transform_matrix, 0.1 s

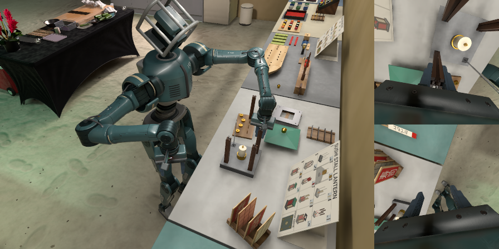R 399 -388 325, 0 0 -100, -70 -71 0, 66. L 512 151 171, -1 1 -100, -97 -26 0, 22. Base. Camera 843 -791 1086, -50 56 -66, 77 64 -4
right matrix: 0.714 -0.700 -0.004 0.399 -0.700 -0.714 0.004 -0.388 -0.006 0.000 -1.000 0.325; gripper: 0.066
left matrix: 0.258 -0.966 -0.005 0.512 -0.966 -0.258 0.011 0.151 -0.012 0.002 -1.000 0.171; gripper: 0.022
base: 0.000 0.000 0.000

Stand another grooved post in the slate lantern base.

right matrix: 0.714 -0.700 -0.005 0.401 -0.700 -0.714 0.004 -0.388 -0.007 0.001 -1.000 0.324
left matrix: 0.259 -0.966 -0.004 0.513 -0.966 -0.259 0.012 0.151 -0.012 0.001 -1.000 0.169; gripper: 0.000
